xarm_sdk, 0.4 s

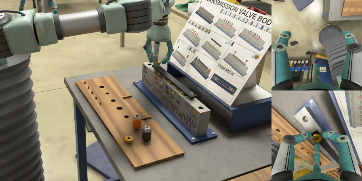R 583 -372 140, 0 0 -100, -7 -100 0, 37, tips 0 -26 146, 23 14 146, -23 13 146. L 439 110 281, 0 0 -100, 0 -100 0, 142, tips 0 82 147, 71 -41 147, -71 -41 147. Base. Camera -411 -1007 644, 71 52 -48, 61 -79 4
right.set_servo_cartesian([582.9, -371.7, 139.7, 179.8, 0.1, -3.8])
right.set_gripper_position(219)
right.move_thumb(0.0, -26.3, 146.3)
right.move_index(23.0, 13.5, 146.3)
right.move_middle(-22.5, 13.0, 146.3)
left.set_servo_cartesian([439.1, 109.6, 280.6, -179.9, 0.1, 0.1])
left.set_gripper_position(850)
left.move_thumb(0.0, 82.0, 146.6)
left.move_index(71.1, -41.1, 146.5)
left.move_middle(-71.1, -41.1, 146.5)
base.move(0.0, 0.0, 0.0)

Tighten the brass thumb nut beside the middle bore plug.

right.set_servo_cartesian([583.6, -371.9, 140.2, 179.9, 0.2, 55.6])
right.set_gripper_position(171)
right.move_thumb(0.0, -22.3, 146.3)
right.move_index(19.0, 11.5, 146.3)
right.move_middle(-18.5, 11.0, 146.3)
left.set_servo_cartesian([439.0, 109.6, 280.6, -179.9, 0.2, 0.1])
